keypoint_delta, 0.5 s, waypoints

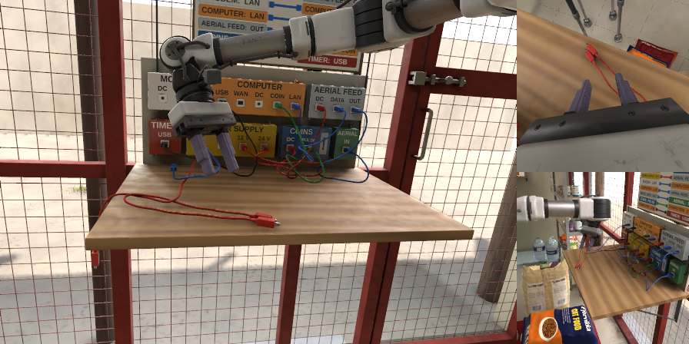R -57 148 568, 41 82 -39, -69 -1 -73, 44. Base. Camera 231, 2 26 97, 100 -7 0

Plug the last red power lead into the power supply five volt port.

R491531452537475555584475527 B500500500
